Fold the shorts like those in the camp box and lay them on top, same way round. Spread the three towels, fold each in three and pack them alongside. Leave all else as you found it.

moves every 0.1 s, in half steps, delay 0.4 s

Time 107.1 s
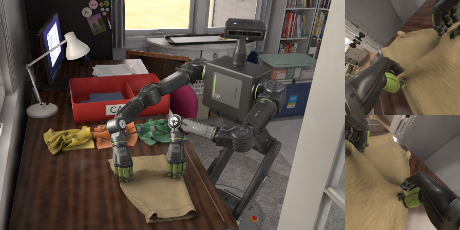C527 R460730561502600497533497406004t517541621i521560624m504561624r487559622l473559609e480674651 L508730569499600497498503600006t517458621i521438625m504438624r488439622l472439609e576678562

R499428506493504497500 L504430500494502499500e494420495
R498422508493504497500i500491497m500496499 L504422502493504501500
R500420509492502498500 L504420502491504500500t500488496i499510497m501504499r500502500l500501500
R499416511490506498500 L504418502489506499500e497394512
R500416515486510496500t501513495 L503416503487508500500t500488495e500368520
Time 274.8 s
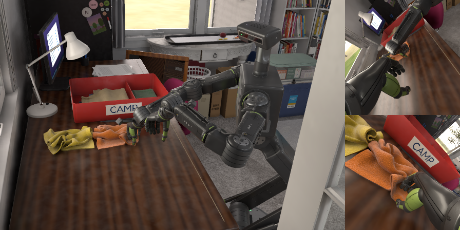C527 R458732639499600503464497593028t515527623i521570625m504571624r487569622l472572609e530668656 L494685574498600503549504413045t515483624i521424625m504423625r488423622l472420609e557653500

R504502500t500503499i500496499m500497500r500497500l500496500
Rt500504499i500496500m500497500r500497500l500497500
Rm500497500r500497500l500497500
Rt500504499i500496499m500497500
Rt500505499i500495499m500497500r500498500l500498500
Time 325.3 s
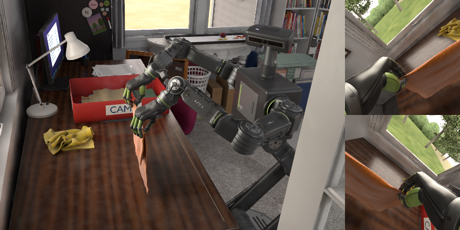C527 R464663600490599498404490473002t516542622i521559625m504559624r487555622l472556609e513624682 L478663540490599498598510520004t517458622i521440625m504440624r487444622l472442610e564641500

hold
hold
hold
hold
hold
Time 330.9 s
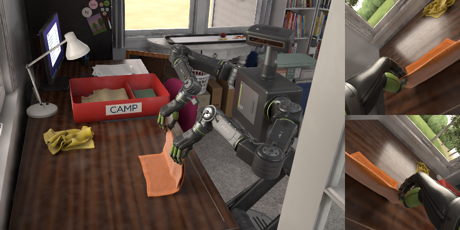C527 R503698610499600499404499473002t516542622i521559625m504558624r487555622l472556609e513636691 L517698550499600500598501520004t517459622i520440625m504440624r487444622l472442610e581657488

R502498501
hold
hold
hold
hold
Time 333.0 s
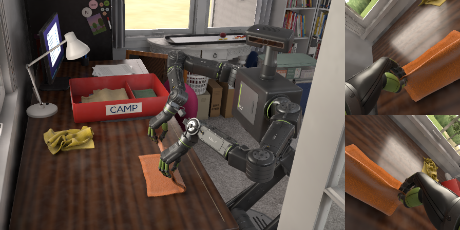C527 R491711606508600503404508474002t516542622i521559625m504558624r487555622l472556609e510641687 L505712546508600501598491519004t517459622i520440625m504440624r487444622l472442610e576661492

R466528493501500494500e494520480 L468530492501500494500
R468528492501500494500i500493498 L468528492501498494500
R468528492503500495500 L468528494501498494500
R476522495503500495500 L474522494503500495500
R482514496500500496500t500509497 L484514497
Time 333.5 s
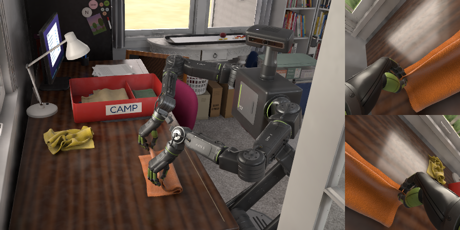C527 R480721604516599504405516474002t516542622i521559625m504558624r487555622l472556609e509647681 L494721544516599503597484519004t517459622i520441625m504440624r487444622l472442610e569665497

R492506498 L494504499500500500500
L500500500
Ri499492498
R502498501
Li500506498
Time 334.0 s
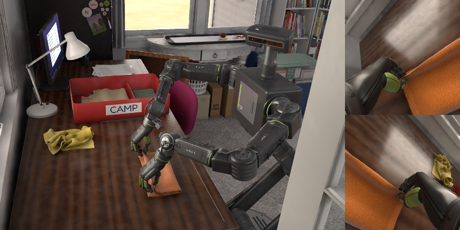C527 R474726602520598505406521474002t516541622i521558625m504558624r487555622l472556609e508650677 L488726542520598504596479519004t517459622i520441625m504440624r487444622l472442610e565667501

Rt500504498i500497498m501500500r500503500l500503500 Lt499497499i500503499m500501500r500497500l500498500
Rt499494501i500503500m500505501r500508500l500508501 Lt499507501i500497500m500496500r500492500l500493500
Rt499487502i500508500m500508501r500511500l500512500 Lt498513503i500493501m500494501r500491500
Rt499485502i500508500m500508501r500509500 Lt498514503i500493501m500494501r500492500l501493500
Rr500506500 Lt499510502l501494500
Rt500496500m500502500 Lt500504500
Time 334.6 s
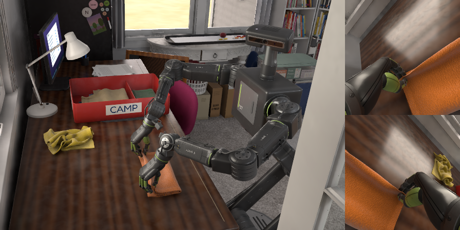C527 R474726602520598505406521474004t516540622i521559625m504559625r487557622l472559609e508650677 L488727542520598504596480519006t517460622i521440625m504439625r487441622l472439610e565667501

Lr500499500
hold
Lt500499500
Rt500494500i500506500m500506500r500507500l500507500 Lt500505500i500495500m500495500r500495500l500495500
R502496501501500503500t500493500i500507500m500507500r500508500l500508500 L500496500t500507500i500493500m500492500r500492500l500493500
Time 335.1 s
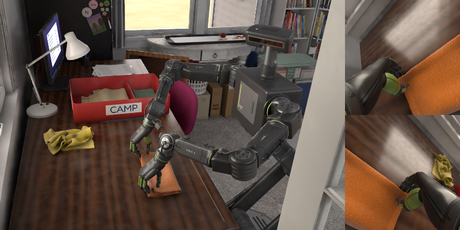C527 R474726602520598505406521474025t515527624i521567625m504567625r487567622l472569609e508650677 L488727542520598504596480519025t515474624i521433626m504433626r487433622l473430610e565667501

R502496501500500504500i500505500m500505500r500506500l500506500 L500494500498500504500t500504500i500496500m500496500r500495500l500496500
R502494501497500505500t500491500i500508500m500508500r500507500l501507500 L499492502498500508500t500509500i500492500m500491500r500491500l500492499
R502490501497500507500t500494500i500505500m500505500l500505500 L502492501498500508500t500504500i500496500m500496500r500496500l500496500
R500484500497500512500t500492500i500507500m500507500r500507500l501506500 L502484501498500510500t500509500i500492500m500492500r500492500l500493500
R502476501496500514500m500504500l500505500 L502476501499500513500l500495500
R503464503496500514500t500497500i500503500m500503500 L504464502498500514500e510484487
R507456503496500514500 L508456502496500514500
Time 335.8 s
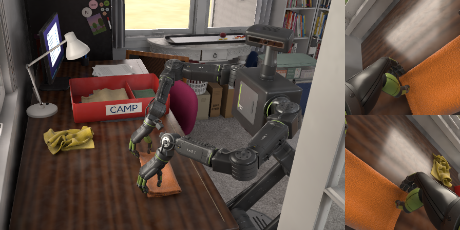C527 R474726602518598505405518474040t515519624i521574625m504574625r487575622l472577609e508650678 L488726542517598504597482519038t515480625i521427626m504426626r487425622l473424610e566667501

R520462505497500512500e504476511 L520462505497500512500
R536474508498500510500e504482511 L533472509498502510500
R555472510498498510500 L552472516499502513500
R569464512496496514500 L568464520498502514500
R576462513495496515500 L576464522498504514500
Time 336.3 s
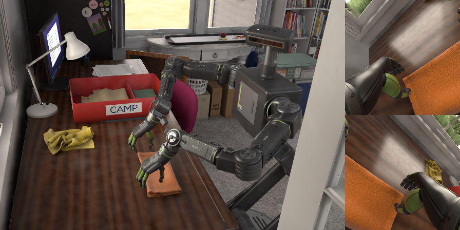C527 R474719602506600501404506473054t515512624i521581625m504581625r487582622l472585609e509647681 L488719542506600501598494520055t515488625i521419626m504419626r487418622l473416609e568664498

R575464515495498515500 L573464523497504516500
R560472513497498512500e504486506 L558470518499502513500
R542480509498498508500 L541478512498502508500
R522488504500498504500 L522488506
hold
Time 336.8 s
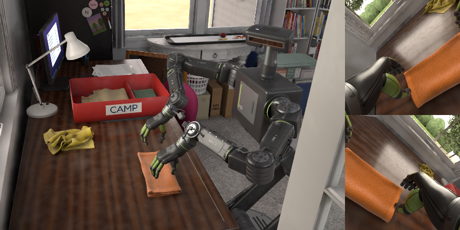C527 R488710605494600498404493472055t515512624i521581625m504582625r487582622l472585609e510643687 L502710546493600499598507517055t515488625i521419626m504418626r487418622l473416609e578663491

L501498503
hold
R502500501l500499500 L501500503t500499500r500501500
R503510499 L501510503
R503522497499500502500 L502524505499500502500e500510500
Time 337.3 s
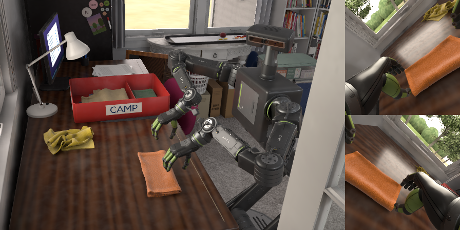C527 R497706606486599496406486470055t515512624i521581625m504582625r487582622l472585609e511641688 L511706549486599498598514516055t515488625i521419626m504418626r487418622l473416609e582663489

R504538495 L500538509e497516503
R504550495498498504500 L501548512498502504500e497524505
R505554494 L501554512500502504500
R505552494 L501554512500502504500
R506544496499500502500 L502544510
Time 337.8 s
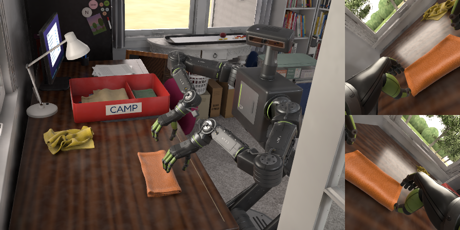C527 R497708606486599496406486470055t515512624i521581625m504582625r487582622l472584609e510643687 L511708549486599498598514516054t515488625i521419626m504418626r487418622l473416609e582664489

R503530497 L501530507
R503514499499498502500e500508491 L502514505
Re500498496
hold
hold
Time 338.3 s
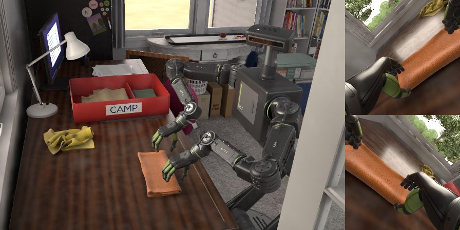C527 R498722604484599495406484469055t515512624i521581625m504582625r487582622l472584609e509653684 L510722552483599498597517514054t515488625i521419626m504418626r487418622l473416609e582671491

hold
hold
L500498500
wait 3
R502508501 L502508501
R502518501 L502518501
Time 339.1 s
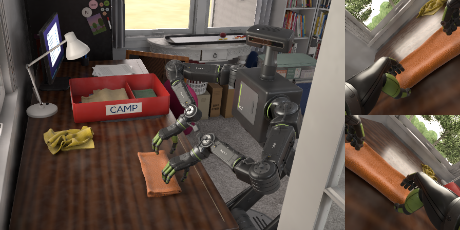C527 R498724604484599495407483469055t515512624i521581625m504582625r487582622l472584609e509653683 L510724553483599498597517514054t515488625i521419626m504418626r487418622l473416609e582673491

R502524501 L502524501
R502524501 L502522501
R502522501 L502522501
R502520501 L502520501e499504502
L502512501
Lt501500500
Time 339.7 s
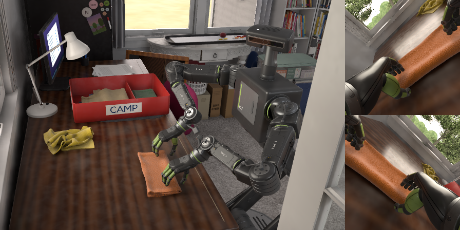C527 R498728604484599495407483469055t515512624i521581625m504582625r487582622l472584609e509657682 L510728552483599497597517515054t515488625i521419626m504418626r487418622l473416609e582675492

R499508502t500500501 L500512500
Rm500499500 Lm500501499
Rt501505501i500495500m500495500r500495500l500495500 Lt501496500i500505499m500505499r500505500l500505500
Li500505500m500505500
Rt501501500i500499500m500499500r500494500l500495500 Lt501498500i500501500m500500501r500505500l500506500
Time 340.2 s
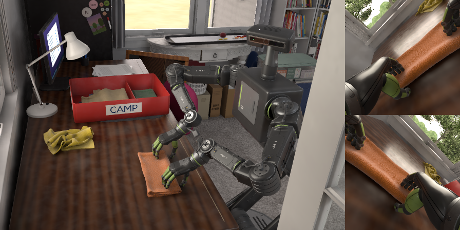C527 R499730604484599494407483469054t515512624i521582625m504582625r487582622l472584609e509658682 L510730553483599498597517514053t514487624i521419626m504418626r487418622l473416609e582675492

R497508501t501506499i500498500m500499500r500495500l500496500 Lt502491500i500502500m500501500r500504500l500504500
Rt501513498i500495499m500497499 Lt502484498i500506499m500503499l500503500
Rt502520497i499491499m500495499 L498510499499500502500t502479497i500509499m500505499
Rt501519497i499490499m500495499r500498500l500498500 Lt502482497i500510499m500505499r500503500l500503500
Rt499493502i500502501m500500501r500503500l500503500 Lt501492499i500507499m500505500r500504500l500504500
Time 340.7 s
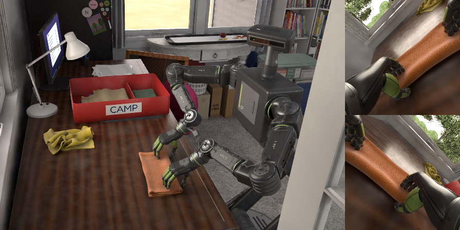C527 R499730604484599495407483468050t515514625i521579625m504579625r487577622l472578609e509658682 L511730553483599498598517514050t514487624i521422626m504421626r487423622l473422609e582675492

Rt499487502m500502501r500504500l500503500 Lt500500501r500505500l500506500
Rt499486502i500506501r500505500 L506504501t499504502i500503500m500503501r500505500l500505500
Rt500490501i500504501m500502501r500502500 Lt499505501i500502500r500505500l500504500
Rt500491501i500503500 Lt499504501r500504500l500503500
Rt500498501i500496500m500496500r500495500l500495500 Lm500502500
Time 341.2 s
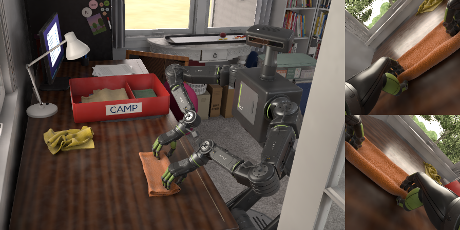C527 R498731604483598494407482469034t515526624i521574625m504575625r487576622l472578609e509659682 L510731552482598497597518514023t516467622i521430625m504428624r487429622l473428609e582676492

Rt500504499i500495499m500498499r500493500l500494500 Lt500503501i500501500m500501500r500501500l500499500
Rt501512498i500492499m500497499 Lt500505501i500499500r500497500l500496500
Rt501518496i500490498m500496499r500496500l500497500 Lt500506501m500499500r500495500l500494500
Rm500496499l500498500 Lt499507501
Rt500510498i500492499m500496500r500496500l500497500 Lt499508501i500499501r500496500
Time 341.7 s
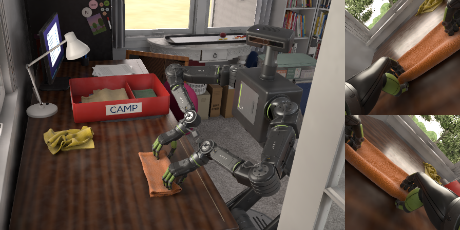C527 R498731604483598494407482469037t515522624i521574626m504575625r487574622l472575609e509658682 L510731552482598497597519514026t515471623i521430625m504429625r487433622l472432609e582676492

Rt500506499i500493499m500495500r500496500l500496500 Lt499501501i500503501m500504501r500503500l500504500
Rt500505499i500493499r500496500l500496500 Lr500504500
Rt500505499i500493499m500495500r500496500l500496500 Li500504500m500505500
Rt500505499i500493499r500496500l500497500 Lt500498500m500502499r500506500l500505500
Rt500503499l500497500 Lt501490497i500507498m500504498l500505500
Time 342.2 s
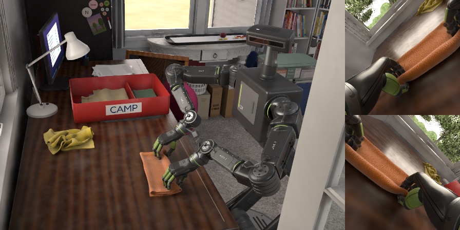C527 R498731604483598494407482469013t516540621i521567625m504570624r487568622l472570609e509659682 L510731552482598497597518514029t515473623i521430625m504428625r487429622l472427609e582676492

Rt500501500i500495499r500497500l500497500 Lt501483495i500510497m500505498
Rt500506498i499492498m500496499r500497500 Lt501484495i500510497
Rm500496499
Rt501508497m500496499 Lm500503500r500502500l500501500
Ri500492498m500496499r500498500l501499500 Li499508498
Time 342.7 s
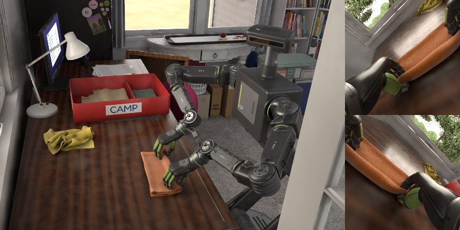C527 R498731604483598494407482469010t516541621i521565625m504567625r487564622l472565609e509659682 L510731552482598497597518514020t516468623i521434625m504432624r487435622l472434609e582676492

Ll500501500
Lt500493498m500504499r500502500l500501500
Rr500498499l500499500 Li500508498l500501500
Rt501508497m500496499 Lt501492498l500501500
Lr500502499
Li500509498l500501500
Lt501492497m500504499
Lr500502500l500501500
Lt501491497m500505500
R504498502 L504500500l500501500
R504488502e499488497 L504490500i499509498m500505499r500502500
R499474502i499492497e499476497 L503476499t501490496i499510497r500503500l500502500
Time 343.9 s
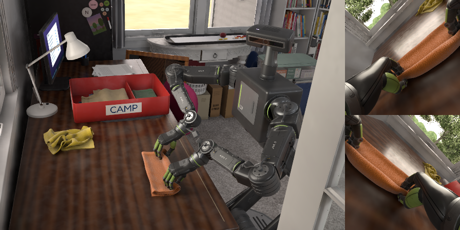C527 R498731604483598494407482469008t516541621i521563625m504564624r487561622l473562609e509659682 L510731552481598497597519514010t516461622i521437625m504435624r487439622l472438609e582676492

R497458501 L498462499m500505498
R494446499500498500500 L496448500t501489496
R489438499500496500500i500492498 L491436500500498500500
R481428502500494500500 L486426502500494500500
R474422503500492500500e510446527 L484420506e473462505
R467418505500492500500t500509497r500499500e513442528 L481416509500496500500e470458508
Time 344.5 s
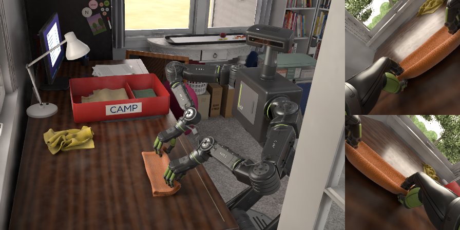C527 R498725603484599495407483468007t516541621i520563624m504563624r487561621l473562609e509653683 L509725552483598498597518514008t516461622i521439625m504438624r487441622l472440609e581672491

R464416505500492500500e515448529 L478416510500494500500r500501499e466458511
R462418506499492502500e518456528 L477420511500494500500
R461424508499492502500l500499500e518462528 L476426513500494500500
R458432514500492500500i500491498e518472528 L474432519500492500500
R455436521500490500500m500497500e521476532 L472434527500490500500
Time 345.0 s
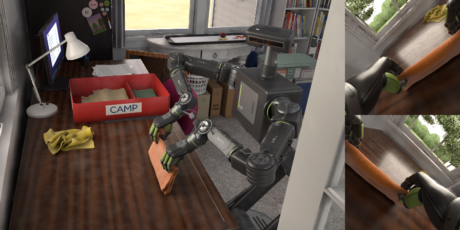C527 R491705604484599494409483463007t517541621i521563625m504563624r487560621l473562609e512639691 L505705553483598497597518518008t516461622i521439625m504438624r487442622l472440609e575662493

R450438527500490500500t500509497r500499500e522480534 L470438537498490499500
R446438535499490502500m500496499e522486534 L466438544497490501500
R440442543499488502500t500511496i499491497r500498500l500499500e522492534 L462442553499488502500
R437444550500488500500i499490497m500496499e521492532 L460444558500488500500
R433444555500490500500 L458446567500490500500
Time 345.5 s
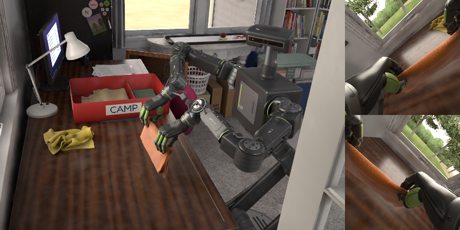C527 R480688607485599493412483456007t517541622i521563625m504563624r487560621l472561609e516632697 L498688557483599496595517525008t515461622i521439625m504438624r487442621l472440609e566655498

R433448555499490502500l500499500 L457450568499490502500
R444460545499490502500 L465462556499492502500
R460472534 L476472542501494503500
R482484516502496501500r500499500 L489484519
R497494503
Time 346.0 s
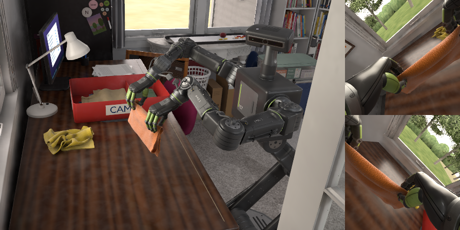C527 R463673619486599491416483448006t517541622i521562625m504562625r487558622l472560609e522629706 L487673572484599494593517534008t515461622i521439625m504438624r487442621l472440609e551645516

L503498497
hold
Rm501496499
hold
Rt499512496
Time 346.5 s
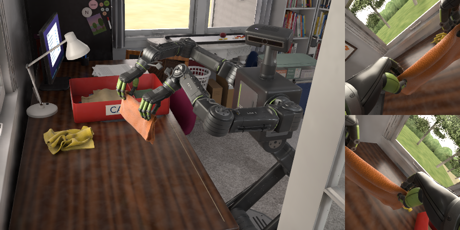C527 R454667626486598490420483443006t518541622i521562625m504562625r487557622l472559609e523630708 L481667581484598493591518538008t515461622i521439625m504438624r487442621l472440609e545641527

R505498498 L503498497500498500500
hold
Ri500489497m500496498r500499500l500499500 L503498497500500500500
hold
hold
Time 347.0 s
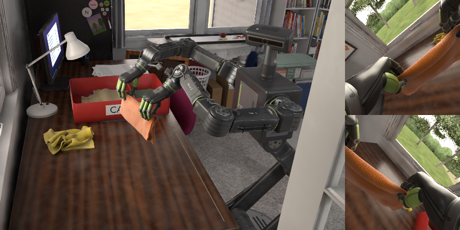C527 R454667627486598490419483443006t518541622i521562625m504561625r487557622l472559609e523630708 L481667582483598493591518538008t515461622i521439625m504438624r487442621l472440609e545641527

Rt499512495m500495498l500499500
hold
hold
hold
hold
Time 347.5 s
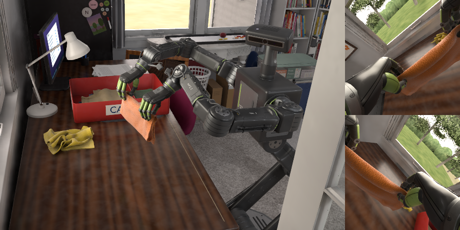C527 R454667626486598490419483443006t518541622i521562626m504561625r487557622l472558609e523630708 L481667581484598493591518538008t515461622i521439625m504438624r487442621l472440609e545641527

hold
hold
hold
hold
hold
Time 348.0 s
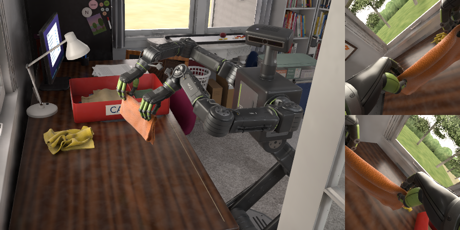C527 R454667626486598490419483443006t518541622i521562626m504561625r487557622l472558609e523630708 L481667581484598493591518538008t515461622i521439625m504438624r487442621l472440609e545641527

hold
hold
hold
B500498499
B499492496
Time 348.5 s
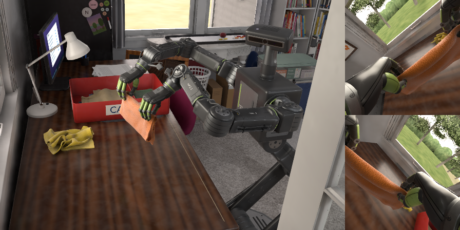C527 R454667626486598490419483443006t518541622i521562626m504561625r487557622l472558609e523630708 L481667581484598493591518539008t515461622i521439625m504438624r487442621l472440609e545641527

B498483492
B498474488
B497466484
B496459481
B495454478
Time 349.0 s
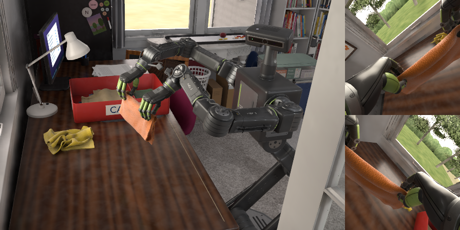C527 R454667629486599491419483444006t518541622i521562626m504561625r487557622l472558609e523630712 L481667583484598494591518538008t515461622i521439625m504438624r487442621l472440609e543641531

B495449476
B494445474
B493441473
R502498501 B493439471
Ri499489496 B493438471
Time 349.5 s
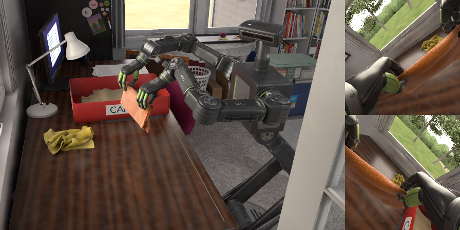C527 R452667657485599491416483449006t518541622i521562626m504561625r487557622l472558609e526630734 L476667610483598494593518532008t515461622i521439625m504438624r487442621l472440609e536641552

B493440471
Li500510497 B494441472
B494444473
B494448476
B495453478
